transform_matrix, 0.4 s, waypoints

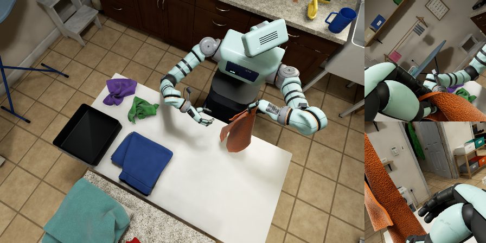R 513 -39 1115, -56 73 -40, 79 61 0, 30, tips 13 18 105, 18 61 105, 3 61 105. L 503 103 1299, -3 -39 -92, 7 92 -39, 0, tips 13 -35 104, 18 -42 105, 3 -42 105. Base. Camera 927 10 2014, -34 -16 -93, -45 89 1
right matrix: -0.241 0.790 -0.563 0.513 0.314 0.613 0.726 -0.039 0.918 -0.002 -0.396 1.115; gripper: 0.030; thumb: 0.013 0.018 0.105; index: 0.018 0.061 0.105; middle: 0.003 0.061 0.105
left matrix: -0.997 0.074 -0.034 0.503 0.082 0.917 -0.390 0.103 0.002 -0.391 -0.920 1.299; gripper: 0.000; thumb: 0.013 -0.035 0.104; index: 0.018 -0.042 0.105; middle: 0.003 -0.042 0.105
base: 0.000 0.000 0.000

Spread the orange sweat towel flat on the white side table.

right matrix: -0.235 0.787 -0.571 0.504 0.300 0.618 0.727 -0.030 0.924 -0.001 -0.381 1.114; thumb: 0.013 0.018 0.104; middle: 0.004 0.060 0.105
left matrix: -0.997 0.075 -0.034 0.503 0.083 0.917 -0.389 0.103 0.002 -0.391 -0.920 1.299; thumb: 0.018 -0.071 0.080; index: 0.014 -0.016 0.090; middle: 0.005 -0.028 0.097
